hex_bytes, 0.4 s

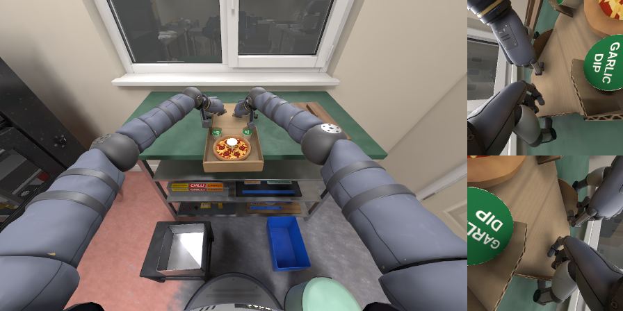R 69 434 695, 39 72 57, -90 20 38, 29, tips 16 16 107, 16 78 108, 7 44 74, -10 40 66, -21 39 59. L -98 421 685, -24 80 55, -90 2 -43, 16, tips 18 -25 108, 17 -68 108, 6 -43 74, -10 -40 66, -21 -39 59. Base. Head 0 46. Camera 443, 0 72 70, 100 0 0

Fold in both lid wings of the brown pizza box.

80C7FE801800800800AC680080080080080080080080080080080080080080080074F8837837E27F0818D7C7EB7F67EE800800800800800800800800800800800800800800800800800
